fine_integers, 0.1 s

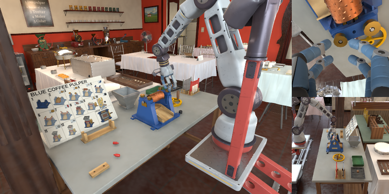R 742 -126 190, -11 -24 -97, 92 -40 -1, 32, tips 19 -24 146, 18 24 146, -18 24 147, -18 -23 146. Base. Camera 107 699 550, 67 -64 -38, -70 -71 -3
74232,-12650,19014,24993,16308,-3338,3195,1880,-2410,14630,1842,2385,14642,-1842,2391,14674,-1842,-2318,14607,0,0,0

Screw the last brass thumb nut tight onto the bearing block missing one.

74997,-12726,19011,19461,22094,-2543,3199,1884,-2401,14627,1842,2396,14648,-1842,2388,14600,-1842,-2282,14607,0,13,0
